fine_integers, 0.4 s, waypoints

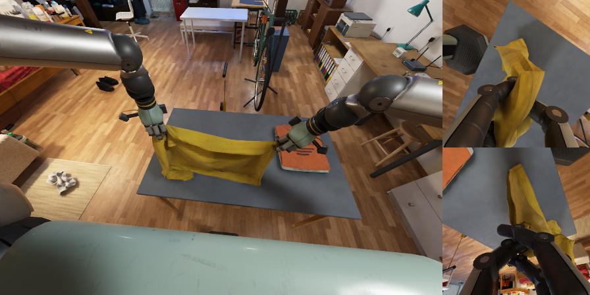R 496 -194 358, 21 36 -91, -85 52 2, 0, tips 0 8 140, 23 -15 138, 0 22 152, -23 -14 139. L 503 291 364, -2 5 -100, 91 42 1, 0, tips 0 1 141, 23 14 139, 0 -14 151, -23 13 140. Base. Head 5 55. Camera 127 6 835, 57 5 -82, 9 -100 0
49585,-19361,35752,-13404,24088,3121,0,0,843,13964,2303,-1503,13829,0,2222,15170,-2303,-1391,13882,50253,29121,36364,-16750,-26080,-549,0,0,68,14102,2303,1437,13854,0,-1382,15083,-2303,1318,13959,0,0,0,877,9582

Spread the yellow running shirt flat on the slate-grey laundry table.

52553,-19458,30856,-13366,24056,3085,0,0,2328,12608,2303,-1526,13825,0,-1403,13665,-2303,-1350,13882,53244,28946,31424,-16651,-25928,-798,0,0,-1922,12699,2303,1449,13843,0,1724,13639,-2303,1476,13794,2,2,0,875,9550
